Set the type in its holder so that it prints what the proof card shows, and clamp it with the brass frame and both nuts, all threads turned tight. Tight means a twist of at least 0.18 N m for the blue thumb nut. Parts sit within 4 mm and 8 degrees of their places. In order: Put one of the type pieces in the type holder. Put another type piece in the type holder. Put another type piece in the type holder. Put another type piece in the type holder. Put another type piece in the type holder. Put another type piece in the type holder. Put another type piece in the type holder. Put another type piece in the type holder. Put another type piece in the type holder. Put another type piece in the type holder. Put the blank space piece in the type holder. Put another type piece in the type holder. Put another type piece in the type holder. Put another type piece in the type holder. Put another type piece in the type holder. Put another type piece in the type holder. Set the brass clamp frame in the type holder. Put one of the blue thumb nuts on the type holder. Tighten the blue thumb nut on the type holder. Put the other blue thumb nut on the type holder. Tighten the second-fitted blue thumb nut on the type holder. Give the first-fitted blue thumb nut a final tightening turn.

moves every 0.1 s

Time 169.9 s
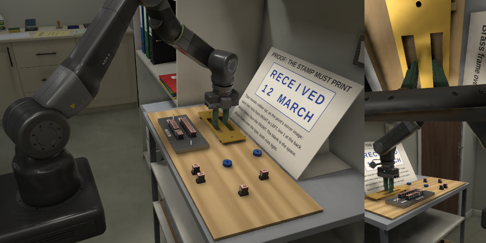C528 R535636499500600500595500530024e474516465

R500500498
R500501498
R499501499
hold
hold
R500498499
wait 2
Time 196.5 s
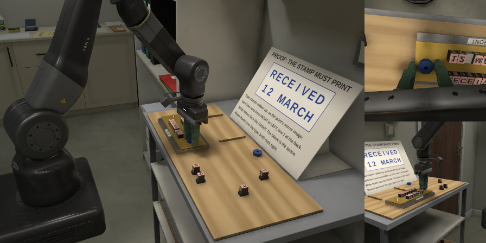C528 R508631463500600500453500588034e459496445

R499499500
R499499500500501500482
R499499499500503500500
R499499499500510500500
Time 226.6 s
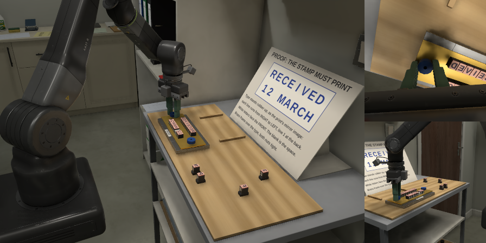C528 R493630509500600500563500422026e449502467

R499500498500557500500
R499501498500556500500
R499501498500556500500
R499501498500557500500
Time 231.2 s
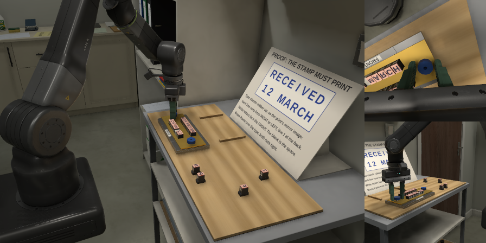C528 R493631509500600500496500600033e449503467

R500499498500444500500
R500499498500444500500
R500499499500447500500
R499499499500466500500
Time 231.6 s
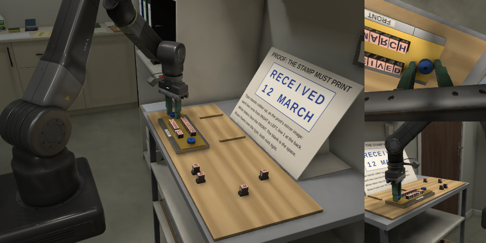C528 R493631509500600500427500569033e449503467

R499499499500487500500
hold
hold
R499499499500504500483
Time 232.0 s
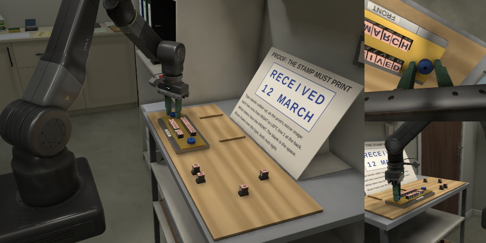C528 R493631509500600500424500565033e449503467

R499499499501511500500
R500499499501528500500
R500499498500546500500
R499499499500555500500
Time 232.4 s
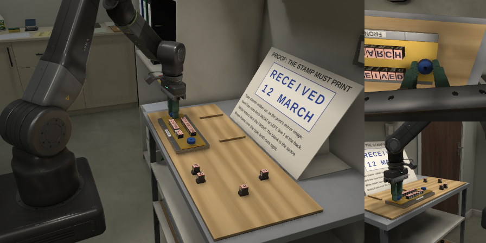C528 R493631509500600500464500593026e449502467

R500499499500557500500
R500499499500557500500
R500499498500557500500
R500499498500557500500
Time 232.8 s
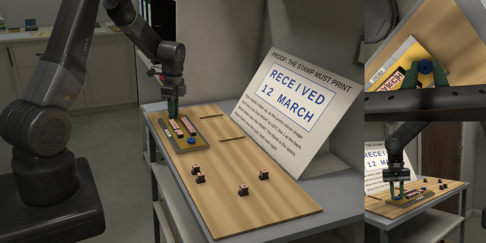C528 R493631509500600500545500589025e449503467

R500499498500557500500
R500499498500557500500
R499499498500557500500
R499499498500557500500
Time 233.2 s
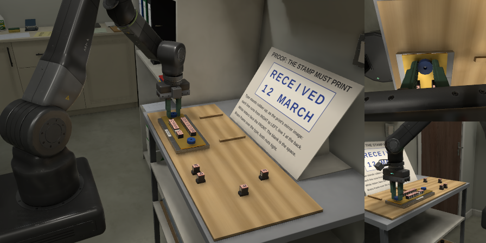C528 R493631509500600500597500526025e449503467

R499499498500557500500
R499499498500557500500
R499499498500557500500
R499499498500557500500
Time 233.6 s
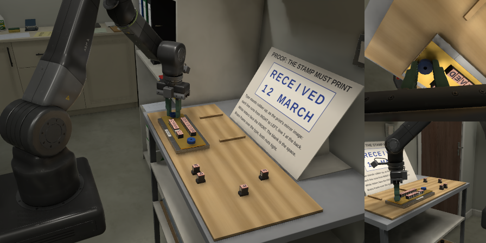C528 R493631509500600500584500446025e449503467

R499499498500557500500
R499499498500557500500
R499499498500557500500
R499499498500557500500
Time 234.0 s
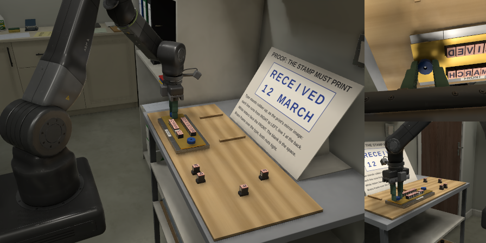C528 R493631509500600500516500401025e449503467

R499499498500557500500
R499499498500557500500
R499499498500557500500
R499499499500557500500
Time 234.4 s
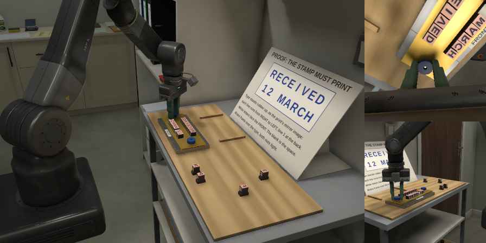C528 R493631509500600500437500422025e449502467

R499499499500557500500
R499499499500557500500
R499499499500557500500
R499499499500557500500
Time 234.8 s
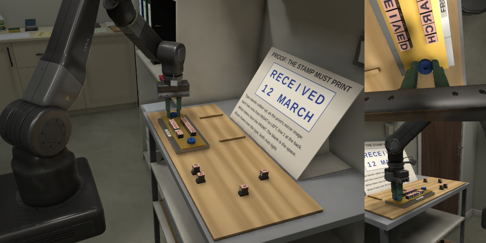C528 R493631509500600500400500495025e449503467

R499499499500553500500
R499499499500534500500
hold
hold
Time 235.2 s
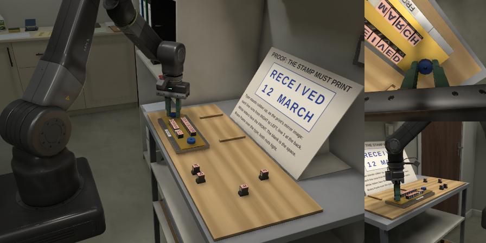C528 R493631509500600500406500534025e449503467

hold
R499499499500497500510
R499499499500490500509
R499499499500472500500
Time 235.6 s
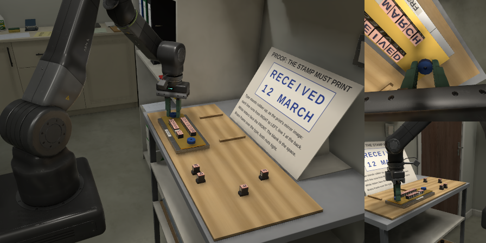C528 R493631509500600500403500524025e449503467

R499499499500454500500
R499499499500445500500
R500499499500443500500
R500499499500443500500
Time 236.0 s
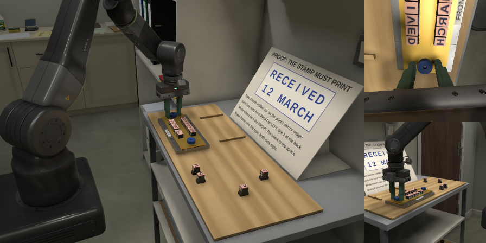C528 R493631509500600500415500447034e449503467

R500499498500443500500
R499499498500443500500
R499499499500443500500
R500499499500443500500
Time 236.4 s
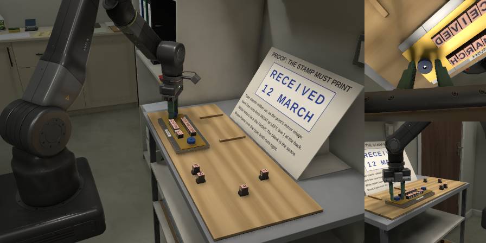C528 R493631509500600500483500402034e449502467

R500499499500443500500
R500499499500443500500
R499499499500443500500
R499499499500443500500
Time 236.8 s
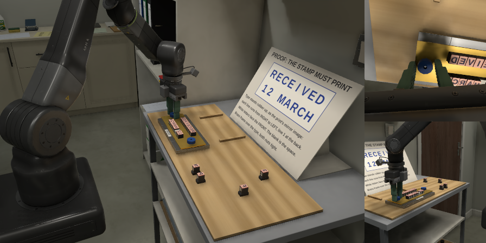C528 R493631509500600500562500421034e449502467

R499499499500443500500
R500499499500444500500
R500499498500444500500
R500499498500443500500
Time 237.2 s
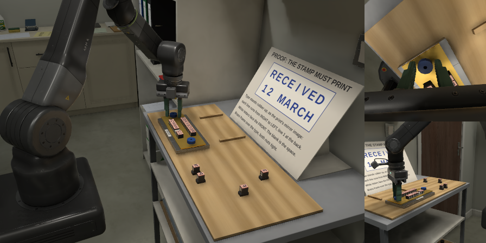C528 R493631509500600500600500492034e449502467

R499499499500443500500
R499499499500443500500
R499500499500443500500
R500500499500443499500
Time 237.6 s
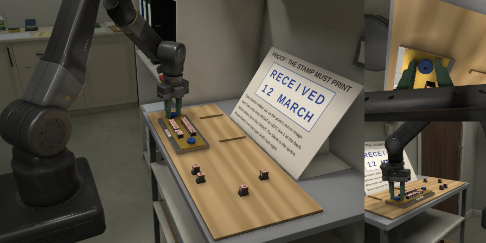C528 R493631509500600500572500569034e449503467

R500499499500443499500
R499499499500443500500
R499499499500443500500
R500499498500443500500
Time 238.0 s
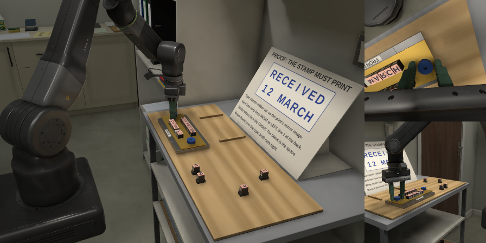C528 R493631509500600500497500600034e449503467

R500499498500444500500
R500499499500444500500
R499499499500447500500
R499499499500466500500
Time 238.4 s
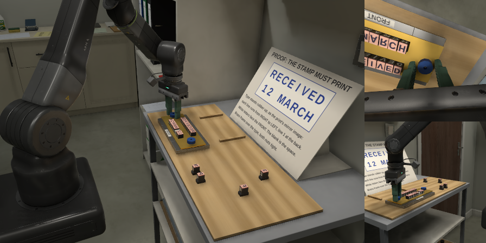C528 R493631509500600500428500569034e449503467

R499499499501487500500
hold
hold
R500499498500504500482
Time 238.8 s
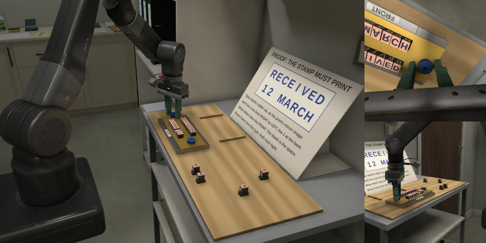C528 R493631509500600500425500566034e449502467

R500499498500511500500
R500499499500528500500
R499499499500546500500
R500499499500555500500
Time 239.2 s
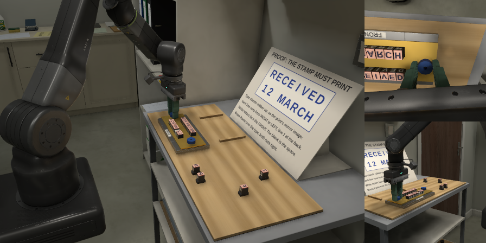C528 R493631509500600500465500594026e449502467

R500499499500557500500
R500499499500557500500
R500499498500557500500
R500499498500557500500
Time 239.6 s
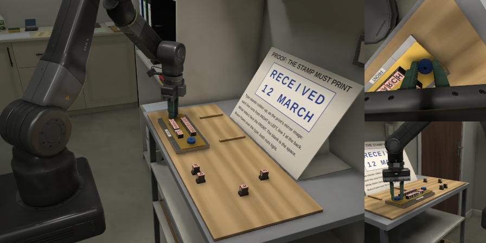C528 R493631509500600500546500589026e449503467

R500499498500557500500
R499499498500557500500
R499499498500557500500
R499499498500557500500
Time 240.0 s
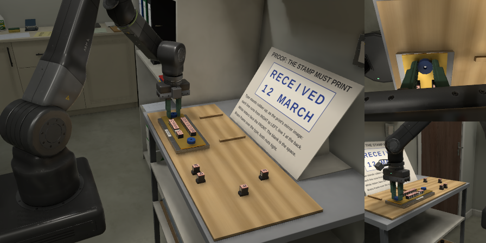C528 R493631509500600500597500525025e449502467

R499499498500557500500
R499499498500557500500
R499499498500557500500
R499499498500557500500
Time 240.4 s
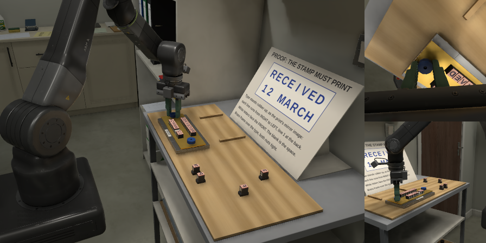C528 R493631509500600500584500445025e449502467

R499499498500557500500
R499499498500557500500
R499499498500557500500
R499499498500557500500
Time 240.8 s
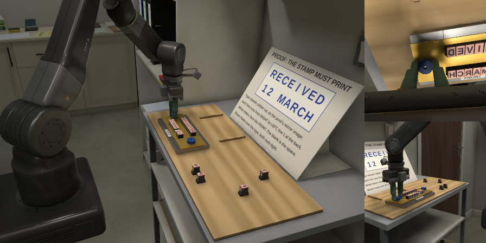C528 R493631509500600500515500401025e449502467

R499499498500557500500
R499499498500557500500
R499499498500557500500
R499499498500557500500
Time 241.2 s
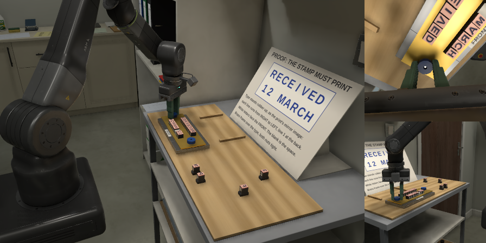C528 R493631509500600500437500423025e449503467

R499499498500557500500
R499499499500557500500
R499499499500557500500
R499499499500557500500
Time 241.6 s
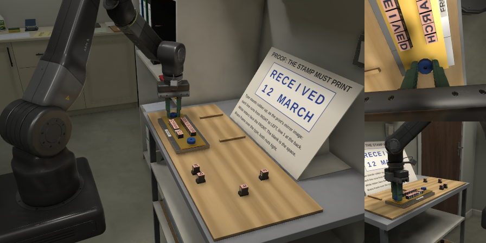C528 R493631509500600500400500495025e449503467

R499499498500553500500
R499499498500534500500
R499498498500513500500
hold
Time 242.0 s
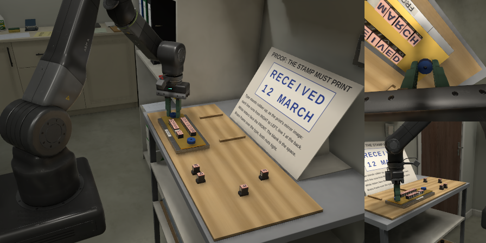C528 R493631509500600500407500536025e449503467

hold
R499498499500496500510
R499498499500489500509
R499498499500471500500
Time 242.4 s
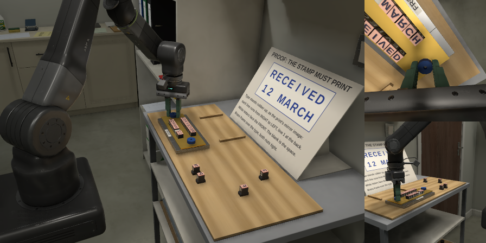C528 R493631509500600500403500524026e449503467

R499498499500454500500
R500499499500445500500
R500500498500443500500
R500500498500443500500
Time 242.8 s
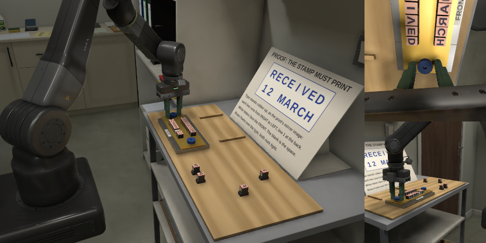C528 R493631509500600500415500447034e449503467

R499499499500443500500
R499499499500443501500
R500499499500443501500
R500499499500443500500
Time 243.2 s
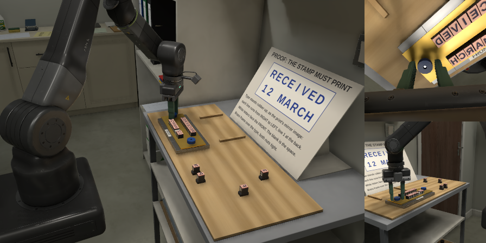C528 R493631509500600500482500402034e449503467

R499499499500443500500
R499499499500443500500
R500499499500443500500
R500499498500443500500
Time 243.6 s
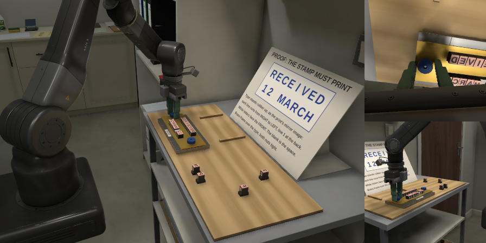C528 R493631509500600500561500421034e449503467

R499499498500443500500
R499499499500443500500
R500499499500443500500
R500499499500443500500
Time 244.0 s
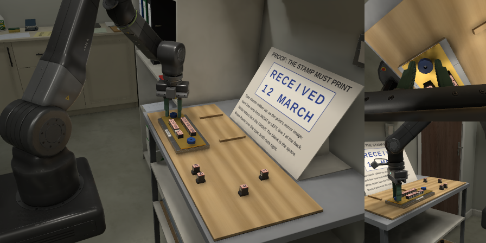C528 R493631509500600500600500493034e449503467

R500499499500443500500
R499499499500443500500
R499499499500443500500
R499499499500443500500
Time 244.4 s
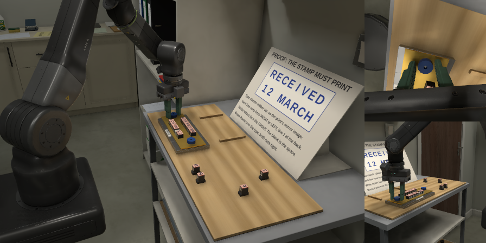C528 R493631509500600500572500569034e449503467

R500499499500443500500
R500500498500443500500
R500500498500443500500
R499499499500443500500
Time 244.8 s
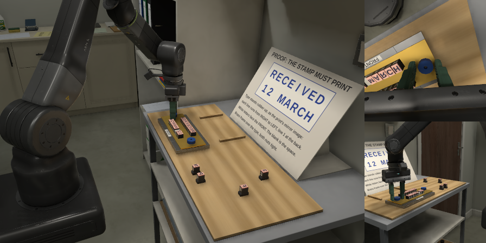C528 R493631509500600500497500600034e449503467

R499499499500443500500
R499499499500443500500
R500499499500447501500
R500499499501466501500
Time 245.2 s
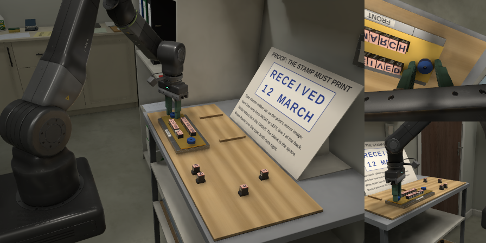C528 R493631509500600499427500569034e449503467

R500499498501487500500
hold
R499499499
hold
hold
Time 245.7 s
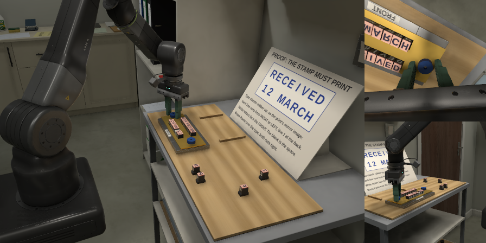C528 R493631509500600500424500565034e449502467

R500499499500504500482
R500499499500511500500
R499499499500528500500
R499499499500546500500
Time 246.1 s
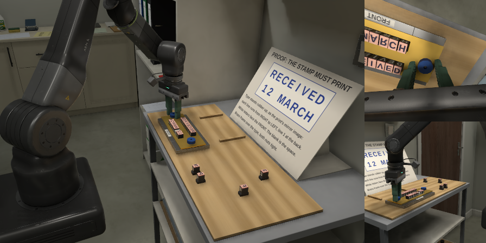C528 R493631509500600500438500579033e449503467

R499499498500555500500
R500499499500557500500
R500499498500557500500
R500499498500557500500
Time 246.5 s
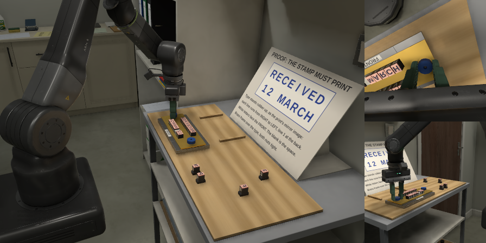C528 R493631509500600500516500599025e449503467

R500500498500557500500
R499500498500557500500
R499500498500557500500
R499500498500557500500
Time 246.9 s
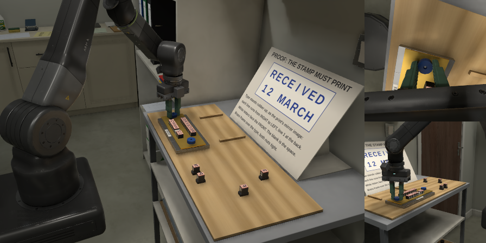C528 R493631509500600500584500554025e449502467

R499500498500557500500
R499500498500557500500
R499500498500557500500
R499500498500557500500
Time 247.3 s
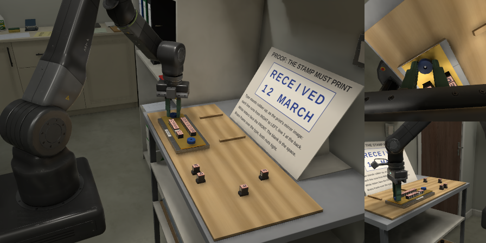C528 R493631509500600500597500474025e449503467

R499500498500557500500
R499500498500557500500
R499500498500557500500
R499500498500557500500
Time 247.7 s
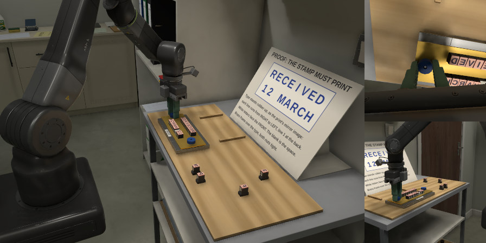C528 R493631509500600500545500411025e449503467

R499500498500558500500
R499500498500558500500
R499500498500557500500
R499500498500557500500
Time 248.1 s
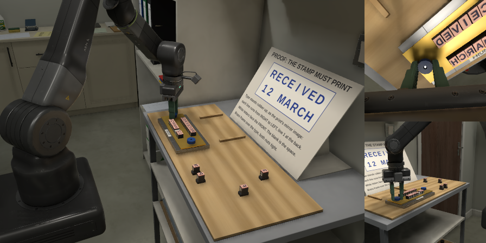C528 R493631509500600500463500407025e449503467

R499500499500557500500
R499500499500557500500
R499500499500557500500
R499500499500557500500
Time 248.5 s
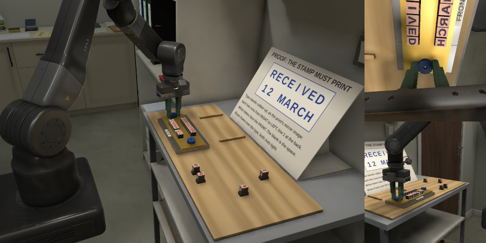C528 R493631509500600500406500465025e449503467

R499500499500557500500
R499500499500553500500
R499500499500534500500
R499500499500513500500
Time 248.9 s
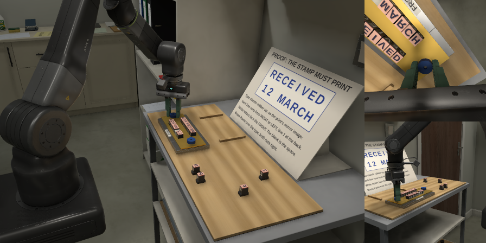C528 R493631509500600500406500534025e449503467

hold
hold
R499500499500496500510
R499500499500489500509
